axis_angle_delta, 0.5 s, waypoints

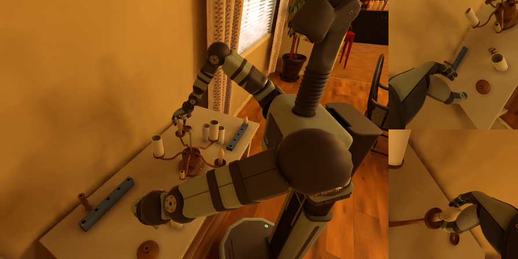R 497 -401 967, -1 0 -100, 93 -36 -1, 39, tips 12 14 104, 20 65 105, 5 65 105, -8 34 55. L 524 240 1090, -1 1 -100, -71 71 1, 42, tips 13 -12 104, 20 -66 106, 5 -67 106, -8 -34 55. Base. Camera 380 552 1642, 3 -80 -60, -100 -2 -2

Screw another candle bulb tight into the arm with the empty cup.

right position: 0.1 -0.1 -0.1; rotation: 0.01 -0.01 1.00 62.3; thumb: 0.0 0.0 0.0; index: 0.0 0.0 0.0; middle: 0.0 0.0 0.0; ring: 0.0 0.0 0.0
left position: 0.0 -0.1 0.0; rotation: 0.92 -0.38 0.13 0.1; gripper: 4.2; thumb: 0.0 0.0 0.0; index: 0.0 0.0 0.0; middle: 0.0 0.0 0.0; ring: 0.0 0.0 0.0
base: 0.0 0.0 0.0
